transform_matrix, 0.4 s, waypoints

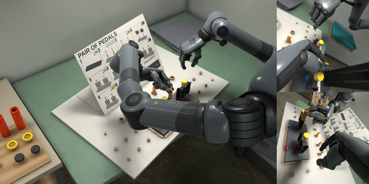R 483 -194 175, 0 1 -100, 59 81 1, 14, tips 17 25 124, 25 67 125, 6 44 75, -13 40 67. L 452 -10 181, -92 6 -38, -10 92 38, 0, tips 16 -36 124, 24 -52 125, 6 -44 69, -13 -41 61. Base. Camera -33 740 1045, 46 -54 -71, -75 -66 0
right matrix: -0.806 0.591 0.000 0.483 0.591 0.806 0.007 -0.194 0.004 0.005 -1.000 0.175; gripper: 0.014; thumb: 0.017 0.025 0.124; index: 0.025 0.067 0.125; middle: 0.006 0.044 0.075; ring: -0.013 0.040 0.067
left matrix: -0.370 -0.103 -0.923 0.452 -0.392 0.918 0.055 -0.010 0.842 0.382 -0.380 0.181; gripper: 0.000; thumb: 0.016 -0.036 0.124; index: 0.024 -0.052 0.125; middle: 0.006 -0.044 0.069; ring: -0.013 -0.041 0.061
base: 0.000 0.000 0.000

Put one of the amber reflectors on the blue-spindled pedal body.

right matrix: -0.805 0.593 0.000 0.483 0.593 0.805 0.006 -0.194 0.003 0.004 -1.000 0.175; thumb: 0.017 0.026 0.124; index: 0.026 0.067 0.125
left matrix: -0.370 -0.102 -0.923 0.451 -0.392 0.918 0.055 -0.009 0.842 0.382 -0.380 0.178; thumb: 0.018 -0.041 0.123; index: 0.023 -0.047 0.123
